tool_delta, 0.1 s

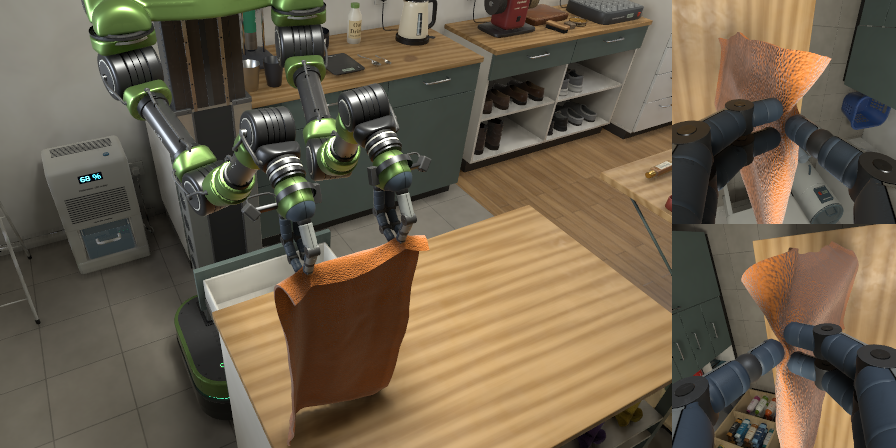R -36 629 681, 17 93 -33, -42 37 83, 0, tips 0 -9 143, 12 9 145, -12 9 145. L 127 626 765, 17 93 -34, 42 -38 -83, 1, tips 0 9 144, 12 -9 145, -12 -9 145. Base. Camera 1901, 1 62 78, 100 -2 0

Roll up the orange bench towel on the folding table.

R500500500500500500501t500502499i500499500m500498499 L500500500500500500499t500496499i500503499m500503499 B500500500
